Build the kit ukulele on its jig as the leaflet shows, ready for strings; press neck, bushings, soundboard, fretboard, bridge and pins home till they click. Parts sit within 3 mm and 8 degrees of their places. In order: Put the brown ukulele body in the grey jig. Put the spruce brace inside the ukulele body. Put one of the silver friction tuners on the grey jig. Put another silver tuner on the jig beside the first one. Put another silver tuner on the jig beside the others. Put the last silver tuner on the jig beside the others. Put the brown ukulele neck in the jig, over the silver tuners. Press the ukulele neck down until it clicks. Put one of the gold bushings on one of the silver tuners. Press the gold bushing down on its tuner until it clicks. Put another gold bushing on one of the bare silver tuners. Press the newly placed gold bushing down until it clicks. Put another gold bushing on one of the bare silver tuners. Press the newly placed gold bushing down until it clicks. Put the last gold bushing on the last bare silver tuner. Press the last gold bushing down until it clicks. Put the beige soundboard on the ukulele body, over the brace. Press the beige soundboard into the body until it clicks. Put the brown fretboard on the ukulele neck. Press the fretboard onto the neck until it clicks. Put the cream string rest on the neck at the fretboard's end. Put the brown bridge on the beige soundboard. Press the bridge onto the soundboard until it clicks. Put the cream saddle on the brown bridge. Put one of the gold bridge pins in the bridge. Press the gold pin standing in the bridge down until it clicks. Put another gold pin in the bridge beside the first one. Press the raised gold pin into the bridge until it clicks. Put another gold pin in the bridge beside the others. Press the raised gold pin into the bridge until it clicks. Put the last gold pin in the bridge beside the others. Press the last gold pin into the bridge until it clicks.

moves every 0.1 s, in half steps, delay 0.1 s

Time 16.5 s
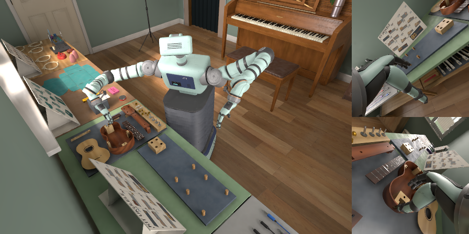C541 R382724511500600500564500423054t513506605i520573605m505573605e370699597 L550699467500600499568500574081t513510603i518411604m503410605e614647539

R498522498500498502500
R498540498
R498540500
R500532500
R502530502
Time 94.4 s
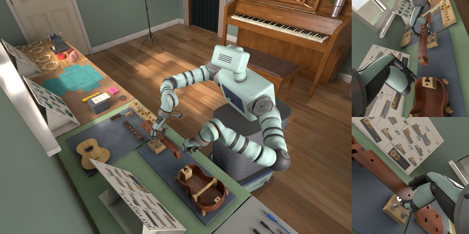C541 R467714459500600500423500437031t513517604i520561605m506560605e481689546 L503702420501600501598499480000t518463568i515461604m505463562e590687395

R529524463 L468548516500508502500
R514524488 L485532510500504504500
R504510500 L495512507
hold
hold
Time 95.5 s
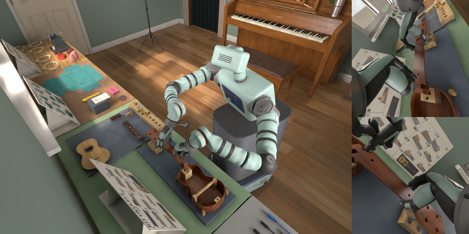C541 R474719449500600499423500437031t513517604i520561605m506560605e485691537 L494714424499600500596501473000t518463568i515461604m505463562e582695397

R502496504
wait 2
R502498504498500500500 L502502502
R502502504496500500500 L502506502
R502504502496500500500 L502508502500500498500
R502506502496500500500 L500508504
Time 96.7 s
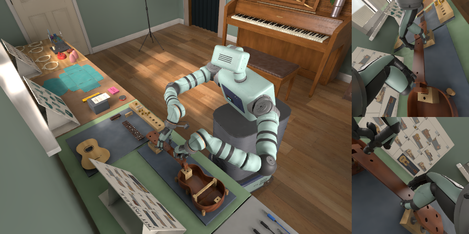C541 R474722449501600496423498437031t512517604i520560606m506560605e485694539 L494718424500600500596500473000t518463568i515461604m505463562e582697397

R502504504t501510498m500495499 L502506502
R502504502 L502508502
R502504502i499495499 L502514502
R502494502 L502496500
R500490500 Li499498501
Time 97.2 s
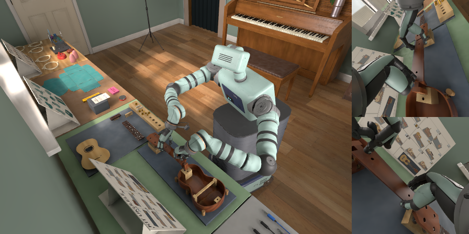C541 R474724449501600496423498437032t512516604i520561605m506561605e485695539 L493719425500600501596501473000t518463568i515461604m505463562e582698397

Li499498501
hold
hold
hold
Rt502513498i499494499m499493498
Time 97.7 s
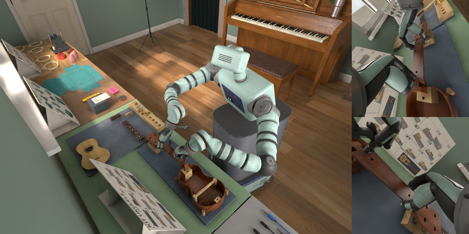C541 R474724449501600496423498437032t512516604i520561605m506561605e485694539 L494719424500600500596500473000t518463568i515460604m505463562e582698397

R502492502t502514498 L502490502
R502482504 L502478504498500500500
R502476504t502513498 L500470504i500499500
R502474504t501512498 L500472504
R502480502t501510498i500495499m500494498 L502480502
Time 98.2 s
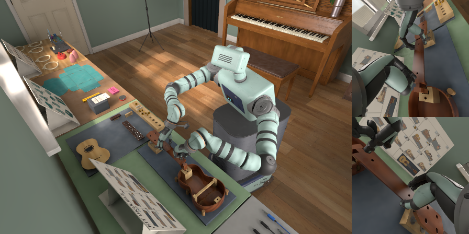C541 R474721449501600496423498437032t512517605i519561605m505561605e485693539 L494716424500600500596500473000t518463568i515460604m505463562e582696397

R502490502t500509498m500495498 Li500499501
Rt500508498 Lt500499500
Ri500496499
Rt501513498i499495499m500494499
Rt501517497i499493499m500493498
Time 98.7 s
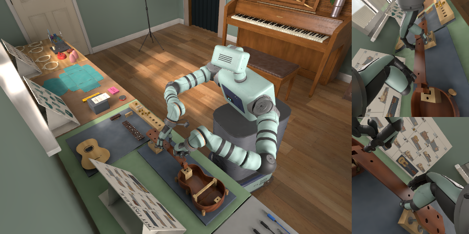C541 R474719449501600497423498437032t512515604i520560605m505560605e485692539 L494714424500600500596500473000t518463568i515461604m505463562e581694397

Rt501518497
R502498502498500498500t501517496i499492498m500492497 L502502504
R502502502498500496500t501514497m500492498 L502506504
R500504502498500496500t500512498i500493499m500493498 L502506502
R500504502498500496500t500511498i500495499m500494498 L502506502500500502500
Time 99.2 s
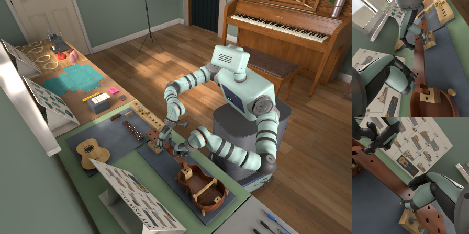C541 R474720449502600496423499437031t512517604i519560605m506560605e485692539 L494715424500600500596499473000t518463568i515460604m505463562e581695397

R502504502t500511498 L502508502
R502502502t501510498m500495498 L502508502
R502502502m500495499 L502508502
R502504502 L502508504
R502504504t501513497 L502508504
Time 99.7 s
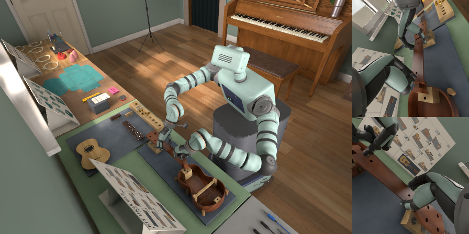C541 R474722448504600495423500437032t512516604i520560605m506560605e485694539 L494718424500600500596500473000t518463568i515460604m505463562e582697397

R502504504t501514497i499494499m499493498 L502508502
R502504502 L502508502i500501500
R502492502 L502496502
hold
Li500499500
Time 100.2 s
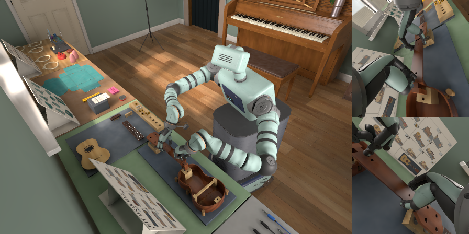C541 R474723449504600495423500437031t512517604i520561605m505560605e485695539 L494719425500600500596500473000t518463568i515461604m505463562e583698397

L502496502
R502496504
hold
R502492502 L500488500
R502484502 L500474500500498500500
R502480504 L502470502
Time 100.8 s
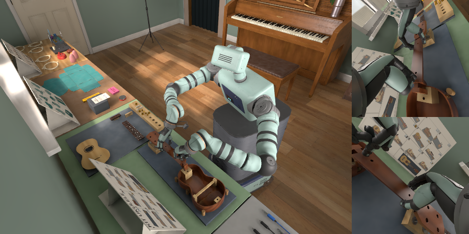C541 R474723448504600495423500437031t512517604i520561605m505560605e485694539 L493718424500600500596500473000t518463568i515462604m505463562e582697397

R502480504 L502474502
R502484502 L502482502
R502490502
hold
hold
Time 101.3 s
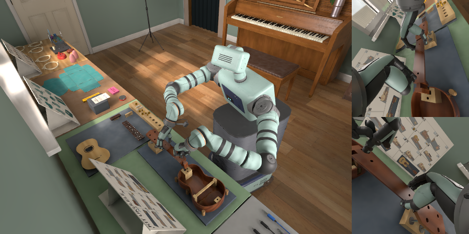C541 R474719448504600495423500437031t512517604i520561605m505560605e485692539 L494713424500600500597500474000t518463568i515462604m505463562e582694397

R502498504 L502498504
R502500504498500502500 L502504504
R502504502498502504500 L502508504
R502504502498502504500 L502508504500502498500
R504504502498500504500 L502508502
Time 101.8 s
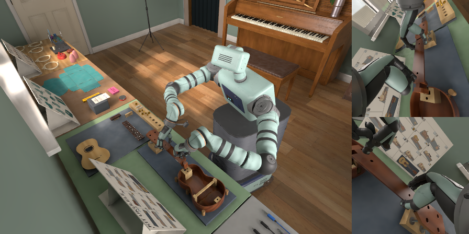C541 R474720449503600494422499437031t512517604i520561605m505560605e485693539 L494715424500600500597500474000t518463568i515462604m505463562e582695397

R502504504 L502506502500500500500
R502504504 L502506502
R502502502 L502508502
R502502502 L502508502
R502504502 L502508502
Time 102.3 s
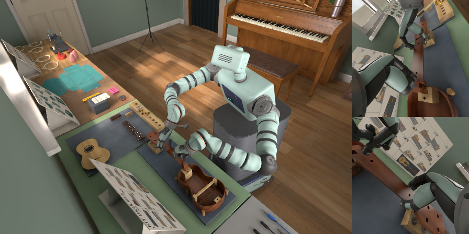C541 R474722449501600494422497437031t512517604i520561605m505560605e484695540 L494718424500600500596500473000t518463568i515462604m505463562e582697397

R502504504 L502508502
R502504504 L502506502
R502504502t501512498 L502506504
R502504502 L502508504
R502506504 L500508502
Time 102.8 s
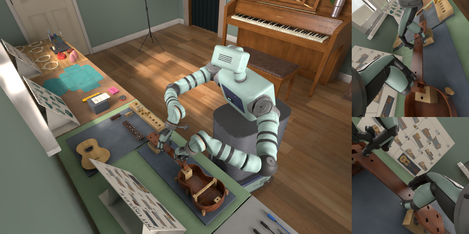C541 R474725449501600494422497437031t512517604i520561605m505560605e485696540 L494721424500600500596500473000t518463568i515462604m505463562e583698397

R502506504 L500506502
R502506502 L502508502
R502506502 L502508502
R502506504 L502508502
R502506504 L502506502
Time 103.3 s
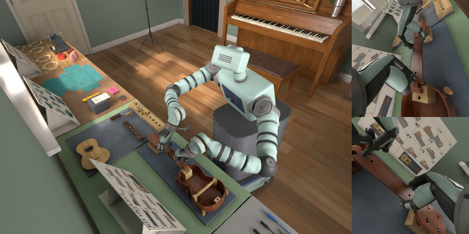C541 R474728449501600494422497437031t512516604i520560605m505560605e485698540 L494724424500600500596500473000t518463568i515462604m505463562e583700397

R500508502t501512498i500495499m500494498 L502506502
R500508502t501511498 L502508502
R502506502 L502508504
R502506504 L502508504
R502506504 L500506502
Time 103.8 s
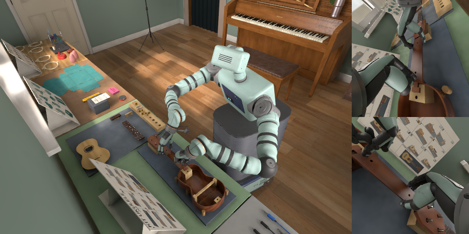C541 R474731448501600494422497437031t512516604i520560605m506560605e485699540 L494727424500600500596500473000t518463568i515462604m505463562e584702397

Li500499501
L502498502
Li499498501
hold
R502498502t501508499i499497500m500496499 L502502502
Rt500502500i500499500m500499500 L502508500i499497501
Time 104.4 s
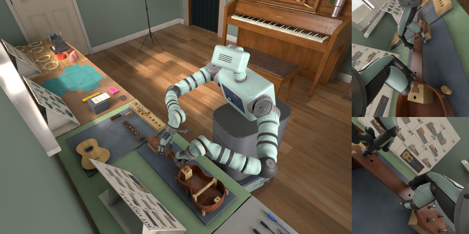C541 R474732449501600493422497437031t512517604i520560605m506560605e485700541 L494728424500600500596500473000t518463568i515461604m505463562e584702397

Rt500499500i500501500m500501500 L500514500i499497501
Rt500498500i500501500m500501500 L502522500
Rt500498500i500502500m500502500 L502526500
Rt500497500i500502500m500502500 L502526500i499495502
R500494500t500493500i500508500m500508500
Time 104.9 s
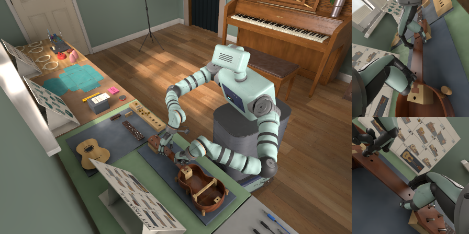C541 R474732449501600493422497437035t512515604i520562606m506562605e485700540 L493729424499600500596501473000t518463568i515463603m505463562e584703398

R500484500t500492500i500510500m500510500
R498474500
R498472500
R500476500 Li498493502
R500486500 Li498492503
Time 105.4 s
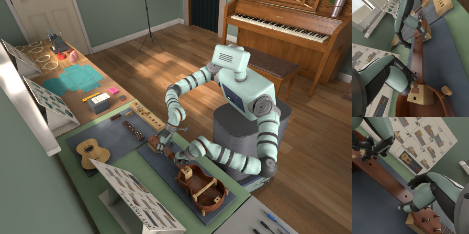C541 R474728449501600493422497437053t512507604i520572606m506572605e485698540 L493729424499600500596501473000t518463568i515464603m505463562e584703398

hold
hold
Li498489503
R500496500 Li498488504
R500496498 Li497487504
